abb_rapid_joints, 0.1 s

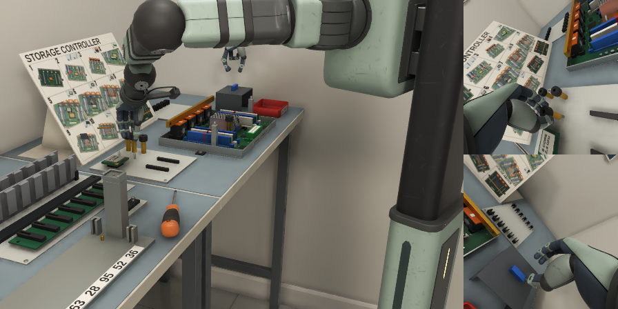R joints 117 15 4 68 -10 -16 -30, 673 -247 137, 1 -1 -100, 94 35 1, 28, tips 13 19 104, 20 60 106, 5 59 105, -8 34 55. L joints 91 63 69 100 33 12 -79, 539 288 65, 2 -1 -100, -94 34 -3, 14, tips 12 -26 105, 19 -52 106, 3 -51 105, -11 -46 102. Torso joints 805. Base. Camera -434 1052 481, 61 -71 -36, -75 -66 2
T_ROB_R: MoveAbsJ [116.6,14.9,4.2,67.6,-9.9,-16.2,-29.6], vmax, fine, tool0;
T_ROB_R: g_MoveTo 28.4;
T_ROB_R: Set_thumb [13.0,18.7,104.5];
T_ROB_R: Set_index [20.0,59.9,105.9];
T_ROB_R: Set_middle [5.0,59.5,104.9];
T_ROB_R: Set_ring [-8.3,33.8,55.5];
T_ROB_L: MoveAbsJ [91.2,63.5,69.1,100.1,32.5,12.1,-79.2], vmax, fine, tool0;
T_ROB_L: g_MoveTo 13.6;
T_ROB_L: Set_thumb [11.9,-25.5,104.8];
T_ROB_L: Set_index [18.6,-52.0,105.6];
T_ROB_L: Set_middle [3.3,-51.5,105.1];
T_ROB_L: Set_ring [-10.7,-45.9,102.1];
Set_torso [805.3];
Set_base [0.0,0.0,0.0];

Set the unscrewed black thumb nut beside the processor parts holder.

T_ROB_R: g_MoveTo 28.8;
T_ROB_R: Set_thumb [12.8,18.9,104.5];
T_ROB_R: Set_index [20.0,60.0,105.9];
T_ROB_R: Set_middle [5.0,59.5,104.8];
T_ROB_R: Set_ring [-8.3,33.8,55.6];
T_ROB_L: MoveAbsJ [91.2,63.0,69.1,99.8,32.6,12.2,-78.9], vmax, fine, tool0;
T_ROB_L: g_MoveTo 0.1;
T_ROB_L: Set_thumb [13.7,-41.3,99.9];
T_ROB_L: Set_index [17.4,-41.6,101.9];
T_ROB_L: Set_middle [3.7,-45.7,103.3];
T_ROB_L: Set_ring [-10.7,-46.2,102.2];
Set_base [0.0,-0.1,0.0];
